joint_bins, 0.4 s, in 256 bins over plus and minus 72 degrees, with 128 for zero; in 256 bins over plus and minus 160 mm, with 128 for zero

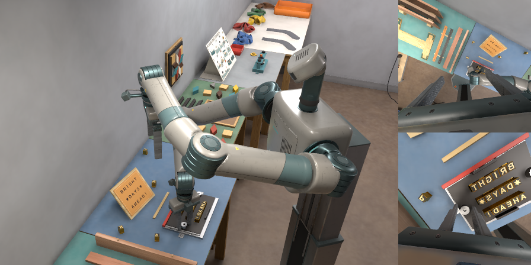R joints 55 37 -94 114 -127 79 -27, 447 -156 37, 0 0 -100, -95 -31 0, 41. L joints 107 1 -80 78 105 -103 81, 569 -103 544, 0 0 -100, 0 -100 0, 128. Torso joints 934. Base. Camera 729 989 1359, -23 -79 -57, -96 26 3

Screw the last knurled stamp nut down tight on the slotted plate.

141 126 110 128 132 116 44 82 128 128 128 128 128 128 128 255 129 128 128 128
